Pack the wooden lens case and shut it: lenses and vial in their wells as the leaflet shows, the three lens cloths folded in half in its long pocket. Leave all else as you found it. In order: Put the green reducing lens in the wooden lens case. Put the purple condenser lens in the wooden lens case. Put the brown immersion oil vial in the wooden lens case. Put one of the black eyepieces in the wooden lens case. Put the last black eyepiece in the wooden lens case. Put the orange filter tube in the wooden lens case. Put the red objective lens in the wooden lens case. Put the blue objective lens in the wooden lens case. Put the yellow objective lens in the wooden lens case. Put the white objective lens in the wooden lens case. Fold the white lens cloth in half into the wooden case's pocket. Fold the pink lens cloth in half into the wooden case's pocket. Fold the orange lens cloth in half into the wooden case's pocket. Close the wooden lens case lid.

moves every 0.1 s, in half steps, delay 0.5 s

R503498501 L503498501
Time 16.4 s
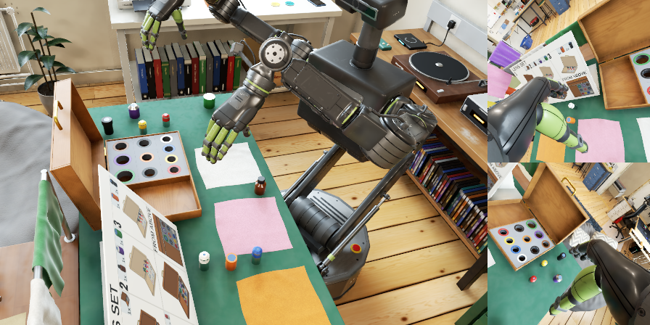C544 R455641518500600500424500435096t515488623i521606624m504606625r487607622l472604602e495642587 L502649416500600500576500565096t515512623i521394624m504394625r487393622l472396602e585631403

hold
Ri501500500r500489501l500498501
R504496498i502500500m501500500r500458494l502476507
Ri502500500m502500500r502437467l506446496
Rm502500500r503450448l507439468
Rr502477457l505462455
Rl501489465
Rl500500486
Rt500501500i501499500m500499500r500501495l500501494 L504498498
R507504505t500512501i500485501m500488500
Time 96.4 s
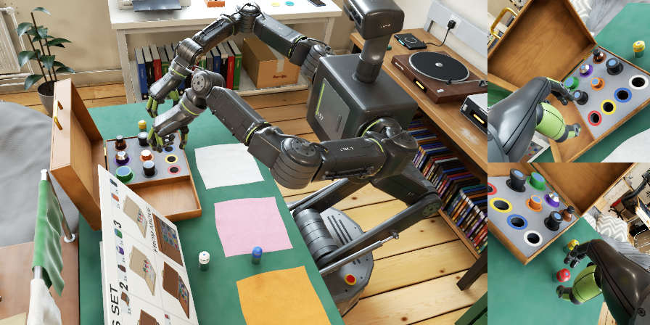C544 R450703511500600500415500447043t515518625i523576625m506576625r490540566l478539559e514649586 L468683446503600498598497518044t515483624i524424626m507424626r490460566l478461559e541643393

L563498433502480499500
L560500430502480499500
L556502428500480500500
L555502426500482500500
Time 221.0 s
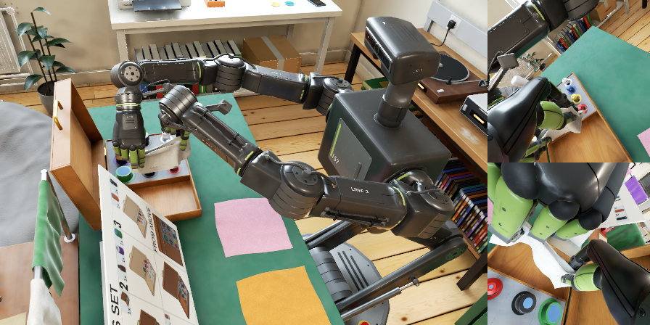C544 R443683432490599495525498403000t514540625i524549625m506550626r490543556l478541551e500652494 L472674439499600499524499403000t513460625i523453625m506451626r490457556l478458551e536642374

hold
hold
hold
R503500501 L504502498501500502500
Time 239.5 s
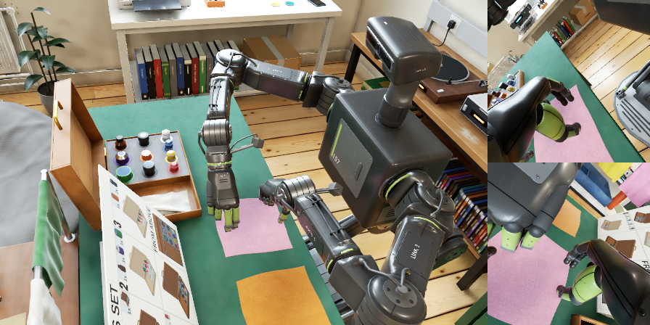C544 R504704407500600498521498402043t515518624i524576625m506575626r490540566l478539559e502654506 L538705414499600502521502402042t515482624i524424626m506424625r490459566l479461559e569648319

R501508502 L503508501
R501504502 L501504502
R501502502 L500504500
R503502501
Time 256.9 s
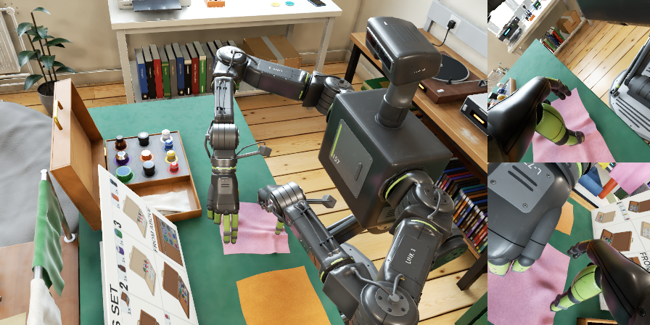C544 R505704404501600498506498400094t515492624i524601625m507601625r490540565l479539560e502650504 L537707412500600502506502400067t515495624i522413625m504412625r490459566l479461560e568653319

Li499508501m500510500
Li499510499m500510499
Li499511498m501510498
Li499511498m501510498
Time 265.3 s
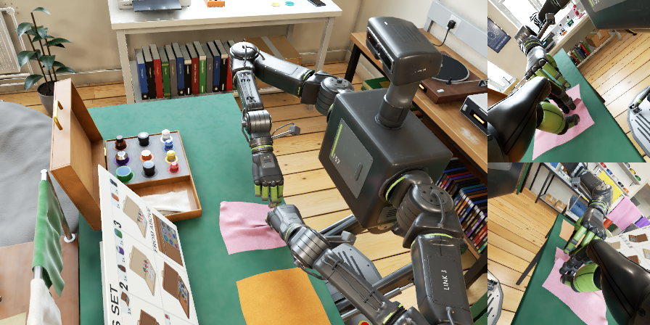C544 R535706423508595471519470407000t515541625i524551626m506551626r490540565l479539560e512661533 L541708401491595530519531407008t519467625i521443625m504443625r490459566l479461560e596663307

R500508500l500500498 L501510502t499501500
R500504500r499501498l500500498 L501510502t498502500
R499502503t500503499m500499499r499502499l500500499 L499512503t496504501
R499502503r500501501 L500512504t495506502
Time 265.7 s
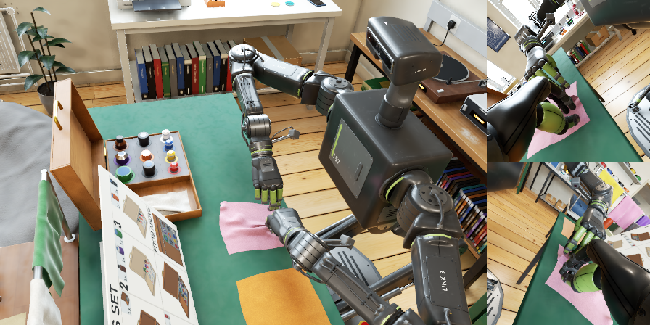C544 R535709423509595471520469407000t515543623i524550625m506549624r491540562l479540557e512663533 L541711401491595530519531407008t519466624i521443625m504443625r490459566l479461560e596665307

Rr500500502l500500501 Lt494508502
Ri499498499 Lt493508502
Lt492509502
Lt492509502
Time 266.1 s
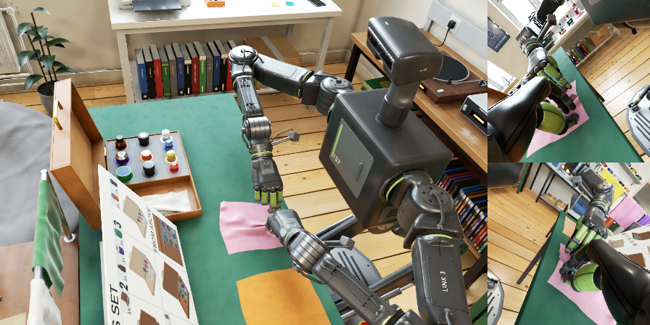C544 R535711422508595471520470407000t515542624i524550626m506550625r490541559l479540554e512664533 L541711400491595530519531407006t519464623i521443625m504443625r490459566l479461560e596665307

Lt491509502
Rr500500499 Lt490510501
R496500500 Lt490511501
Lt491512501
R496500500 Lt491513501
Lt491514501
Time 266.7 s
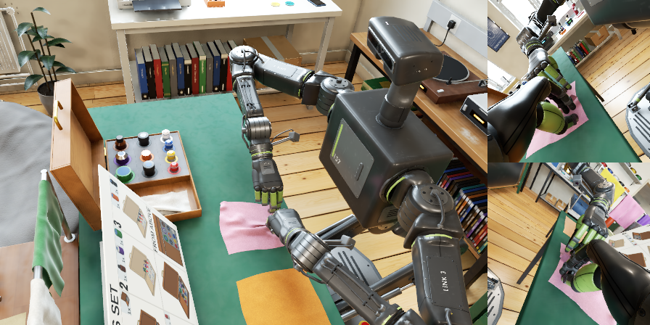C544 R536711423508595471520470407000t515542624i524550625m506550625r490541561l478540555e512664533 L542711401491595529519531407007t516465625i521443625m504443625r490459566l479461560e596665307

hold
Lt491513502
R497502499 L496510500t491511502
R497506499 L498506501t491509502
Rt501504498i499495498m500497499 L500506500
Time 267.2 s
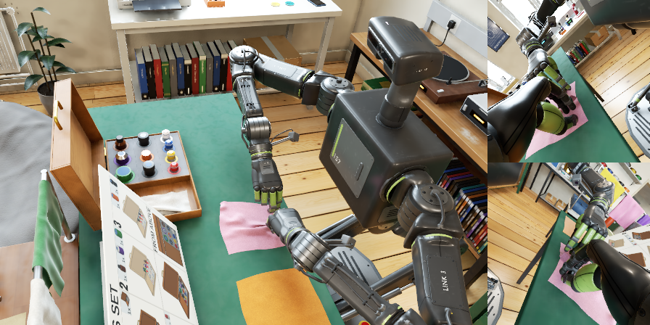C544 R535711423508595471520470407000t515542624i524550625m506550625r490541560l478540555e512664533 L542711401491595529519531407008t516466624i521443625m504443625r490459566l479461560e596665307

Rt502516493i497489496m499491496
R498504501t503527487i495484493m499486492r500501499l500500499 L495508496t493507500
R499504503t504530485i495483493m499486492r500501498l500501498 L496508493t494506500
R498502505t504528485r500501497 L496508489t494505500
R497500506l501501498 L497506486
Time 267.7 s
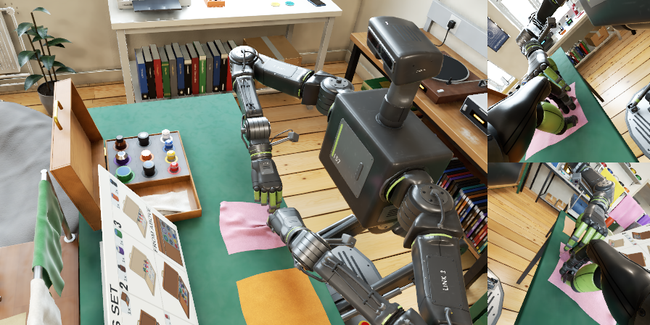C544 R535711423508595470520469407000t515542624i524550625m506550625r490541560l478540555e512664533 L542711401491595529519531407009t514467625i521443625m504443625r490459566l479461560e596665307

R498500508i495484492r500501498l500501498 L498504483t495508501
R499500510 L500502484t497510501
R499500510m499487492r499501499l500500499 L500502484t499512502
R499500510t504525486 L500504484t501513502
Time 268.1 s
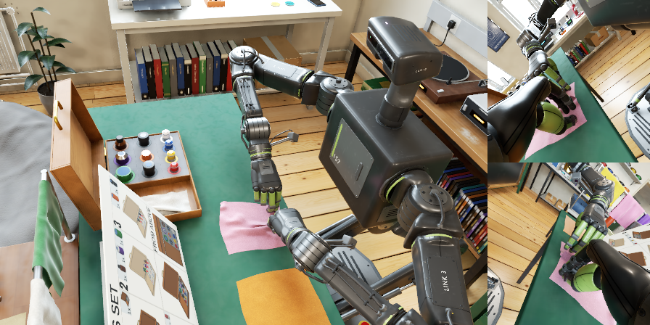C544 R535712423508595471520469407000t515546623i523548625m506547624r490542559l478541553e513665533 L542711400491595530519531407006t513464624i521443625m504443625r490459566l479461560e597665307

R498500508 L500504484t502512503
R498500508r500500499 L502504483t504512503
R499500507 L503504485t505512504
R498500505 L502504487t505512503
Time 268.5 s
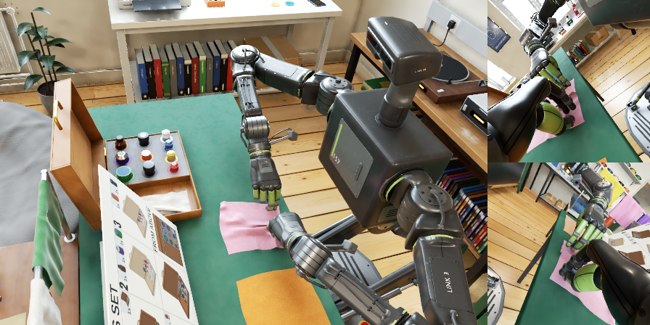C544 R534712425508595470520469407000t515547622i524548625m506547624r490543557l478542552e514665535 L542711397491595530519531407007t509465623i521443625m504443625r490459566l479461560e600665306

R499500503 L502504492t506513503
L502506495t506514502
L503506496t506515502
Lt506516501
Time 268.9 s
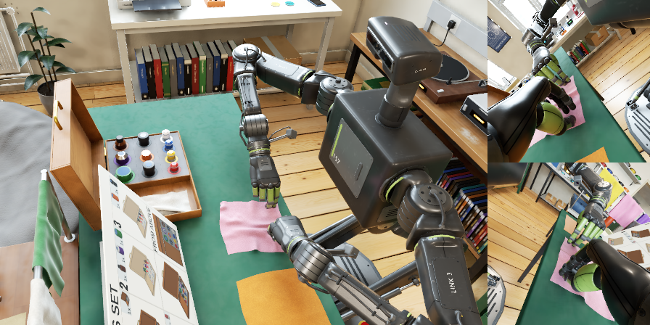C544 R534712427508595470520469407000t515547622i524548625m505547624r490543556l478542551e516665537 L542711394490595530519531407007t512465624i521443625m504443625r490459566l479461560e603665306

hold
Lt506516501
Lt506514502
Lt506511503
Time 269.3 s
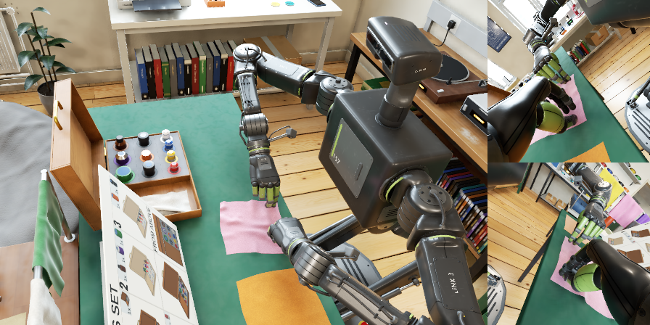C544 R534712427509595470520469407000t515547622i524548625m505547624r490543556l478542551e516665538 L542711394490595530519531407007t515465625i521443625m504443625r490459566l479461560e603665306

Lt505509504
Lt506504503
Lt505505503
R501500502 Lt505505502
hold
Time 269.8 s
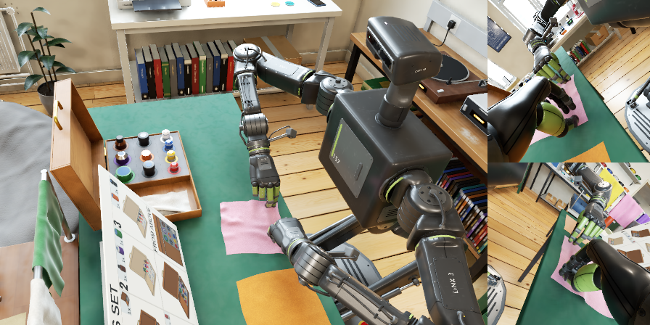C544 R534712427509595471520469407000t515547622i524548625m505547624r490543556l478542551e516665538 L542711394490595530519531407010t517468623i521443625m504443625r490459566l479461560e603665306

Lt505508500
Lt504509499
Lt505508498
Lt504509498
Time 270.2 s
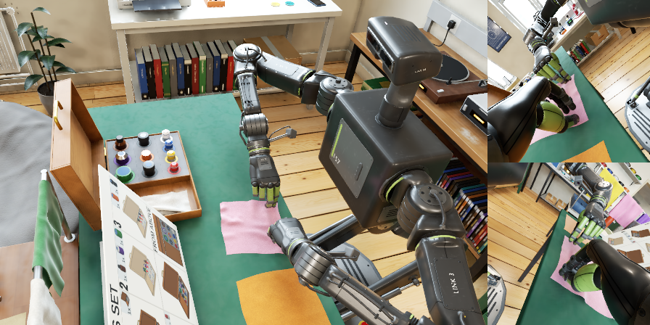C544 R534712427509595471520469407000t515547622i524548625m505547624r490543556l478542551e516665538 L542711393490595530519531407007t518465626i521443625m504443625r490459566l479461560e603665306

hold
Lt502509502
Lt500502503
Lt499495503
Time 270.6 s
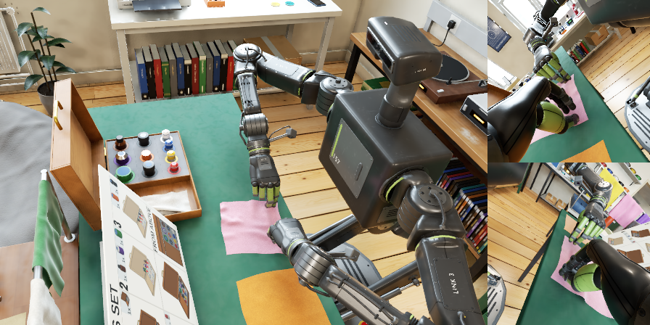C544 R534712427509595471520469407000t515547622i524548625m505547624r490543556l478542551e516665538 L542711393490595530519531407008t518466624i521443625m504443625r490459566l479461560e603665306

Lt498495503
Lt497495502
Ri494485493 Lt496498501
Lt495501500
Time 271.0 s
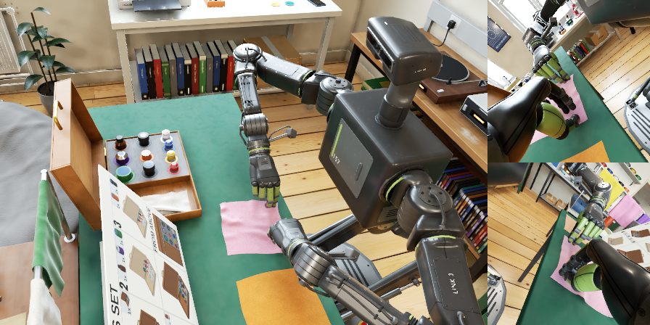C544 R534712427508595471520469407000t515547622i524548625m505547624r490543556l478542551e516665538 L542711393490595530519531407010t520468623i521443625m504443625r490459566l479461560e603665306

Ri494485493 Lt494505500
Lt493509498
Lt494507497
Lt494507497
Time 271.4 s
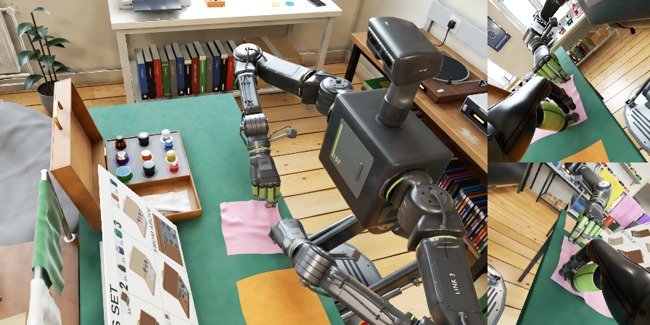C544 R534712427508595471520470407000t515547622i524548625m505547624r490543556l478542551e516665538 L543711393491595529519531407004t519462626i521443625m504443625r490459566l479461560e604665306

Lt495509499
Lt496509502
Lt497506503
hold
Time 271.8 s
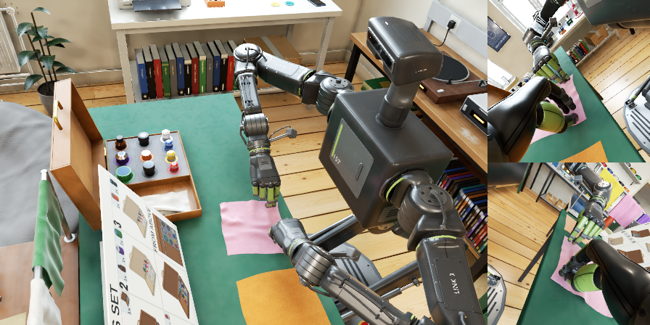C544 R534712427508595471520469407000t515547622i524547624m505547624r490543556l478542551e516665538 L543711393491595530519531407007t515465623i521443625m504443625r490459566l479461560e603665306

R500494500 L499492498t498505503
R500488500 L500482500
R497476499 L497476504
R497466499 L498476508t499501500
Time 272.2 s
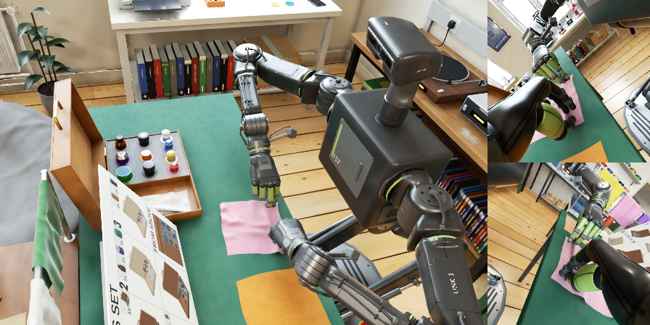C544 R534712428508595471520469407000t515547622i524547624m505547624r490543556l478542551e516665538 L543711393491595530519531407009t512468622i521443625m504443625r490459566l479461560e603665306

R491464496 L497480515
R480470493t502514494i497494497m500494496e496482493 L497488520
R468480488t501508496i499497498m500498498r500501498l500501498 L497496515
R462490485502500499500t500503498i500499499m499500499 L498498508
